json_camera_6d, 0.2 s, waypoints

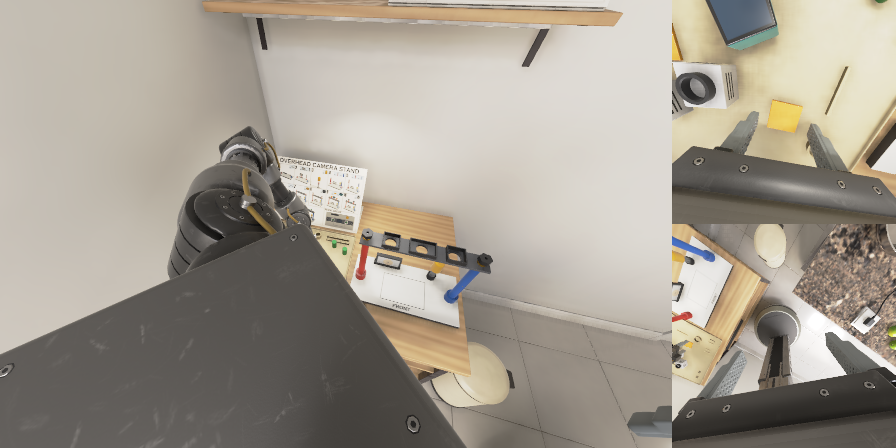R 340 236 188, 0 66 75, 53 64 -56, 110. L -111 187 893, 0 66 75, 97 17 -15, 68. Base. Head 58 49. Camera 833, 0 -66 -75
{"right": {"position": [0.340, 0.236, 0.188], "rotation": [0.846, -0.400, 0.353, 0.533, 0.635, -0.558], "gripper": 0.110}, "left": {"position": [-0.111, 0.187, 0.893], "rotation": [0.229, -0.728, 0.647, 0.974, 0.169, -0.154], "gripper": 0.068}, "base": [0.000, 0.000, 0.000], "head": [1.008, 0.848]}

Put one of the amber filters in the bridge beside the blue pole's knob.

{"right": {"position": [0.341, 0.236, 0.188], "rotation": [0.846, -0.400, 0.353, 0.534, 0.635, -0.558], "gripper": 0.110}, "left": {"position": [-0.111, 0.199, 0.907], "rotation": [0.232, -0.727, 0.646, 0.973, 0.172, -0.156], "gripper": 0.068}, "base": [0.000, 0.000, 0.001], "head": [1.006, 0.849]}
